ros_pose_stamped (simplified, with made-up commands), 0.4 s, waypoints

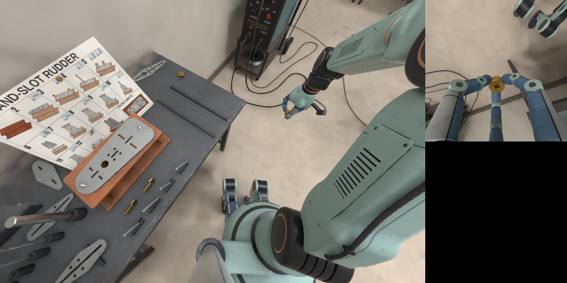R 424 -115 796, -1 0 -100, -4 100 0, 22, tips 0 -18 146, 17 10 147, -16 10 146. Base. Camera 46 213 1346, 37 2 -93, 5 -100 0
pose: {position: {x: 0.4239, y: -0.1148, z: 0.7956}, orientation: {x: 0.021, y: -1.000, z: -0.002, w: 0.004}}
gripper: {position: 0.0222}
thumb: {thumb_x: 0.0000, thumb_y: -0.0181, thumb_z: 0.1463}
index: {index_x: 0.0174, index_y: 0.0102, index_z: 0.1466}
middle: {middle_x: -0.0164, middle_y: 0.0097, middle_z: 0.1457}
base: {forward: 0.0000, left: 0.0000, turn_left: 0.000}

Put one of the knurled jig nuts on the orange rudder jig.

pose: {position: {x: 0.4258, y: -0.1150, z: 0.8955}, orientation: {x: 0.021, y: -1.000, z: -0.002, w: 0.004}}
gripper: {position: 0.0081}
thumb: {thumb_x: 0.0000, thumb_y: -0.0093, thumb_z: 0.1424}
index: {index_x: 0.0070, index_y: 0.0029, index_z: 0.1410}
middle: {middle_x: -0.0071, middle_y: 0.0050, middle_z: 0.1413}
base: {forward: -0.0001, left: 0.0000, turn_left: 0.000}
